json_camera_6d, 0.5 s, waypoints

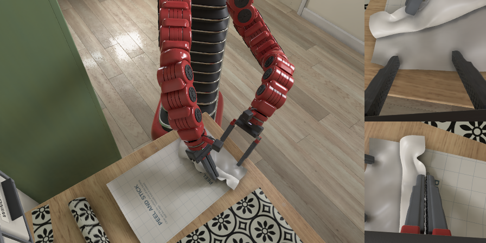R 101 168 817, 40 77 50, -69 61 -38, 2. L 159 110 874, -51 82 26, -72 -58 40, 80. Camera 1595, 0 -57 -82
{"right": {"position": [0.101, 0.168, 0.817], "rotation": [0.601, 0.196, -0.775, -0.694, 0.609, -0.384], "gripper": 0.002}, "left": {"position": [0.159, 0.110, 0.874], "rotation": [-0.475, -0.017, -0.880, -0.715, -0.575, 0.397], "gripper": 0.080}}

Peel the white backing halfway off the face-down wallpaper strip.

{"right": {"position": [0.102, 0.170, 0.816], "rotation": [0.600, 0.194, -0.776, -0.695, 0.607, -0.385], "gripper": 0.002}, "left": {"position": [0.159, 0.116, 0.882], "rotation": [-0.485, 0.001, -0.875, -0.716, -0.574, 0.396], "gripper": 0.080}}
